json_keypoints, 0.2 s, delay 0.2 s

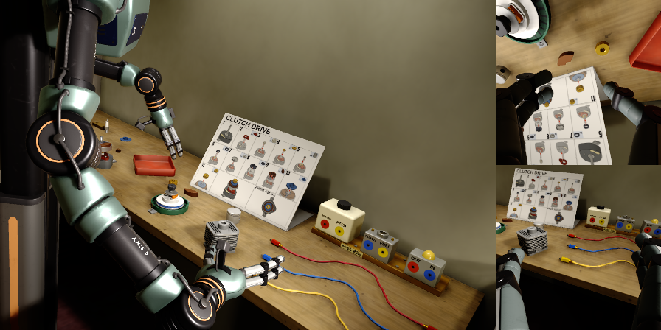R 405 -323 138, 49 87 -7, 87 -48 14, 126, tips 0 -75 146, 12 74 147, -12 74 147. L 229 270 146, 40 10 -91, -34 94 -4, 60, tips 0 39 145, 12 -38 146, -12 -38 147. Base. Camera 251 -1058 599, 16 93 -33, 98 -11 17
{"right": {"points": [346.3, -427.1, 146.0, 341.9, -287.9, 127.2, 468.5, -357.8, 148.2], "thumb": [0.0, -74.9, 145.6], "index": [11.5, 73.6, 146.7], "middle": [-11.5, 73.6, 146.7]}, "left": {"points": [181.7, 257.7, 255.2, 215.9, 307.3, 143.9, 242.9, 231.8, 147.5], "thumb": [0.0, 39.1, 145.2], "index": [11.5, -38.3, 146.3], "middle": [-11.5, -38.2, 146.6]}, "base": [0.0, 0.0, 0.000]}

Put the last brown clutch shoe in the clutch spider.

{"right": {"points": [346.8, -426.7, 146.1, 342.3, -287.6, 127.1, 468.9, -357.4, 148.2]}, "left": {"points": [240.3, 256.6, 230.9, 246.5, 297.9, 111.4, 290.0, 230.6, 117.4], "thumb": [0.0, 39.0, 145.2], "index": [11.5, -38.7, 146.3], "middle": [-11.5, -38.5, 146.7]}}
